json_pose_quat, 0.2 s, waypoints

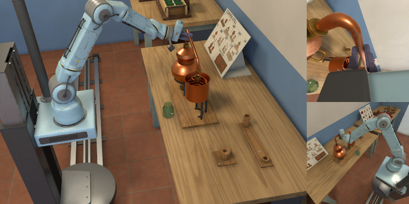R 706 153 361, 94 -17 -30, 26 -21 94, 14. Base. Camera 327 -1340 1176, 9 78 -62, 99 -16 -6
{"arm": {"position": [0.706, 0.153, 0.361], "rotation": [0.422, 0.659, 0.463, 0.416], "gripper": 0.014}, "base": [0.000, 0.000, 0.000]}

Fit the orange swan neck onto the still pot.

{"arm": {"position": [0.706, 0.154, 0.357], "rotation": [0.423, 0.658, 0.464, 0.416], "gripper": 0.008}}
